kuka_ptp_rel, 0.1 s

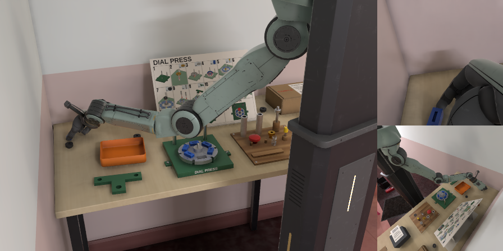R joints -37 38 53 -35 -49 101, 773 429 801, 39 52 -76, 80 -60 0, 14, tips 20 34 148, 20 81 150, 8 52 86, -13 48 76. Torso joints 578. Base. Camera -680 768 1588, 76 -45 -47, -52 -85 -1

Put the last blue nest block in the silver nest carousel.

PTP_REL {A1 0.02, A2 -0.24, A3 1.74, A4 0.70, A5 -1.22, A6 -1.11}
GRIP(0.0)
SET_middle({middle_x 0.0, middle_y 0.0, middle_z -1.2})
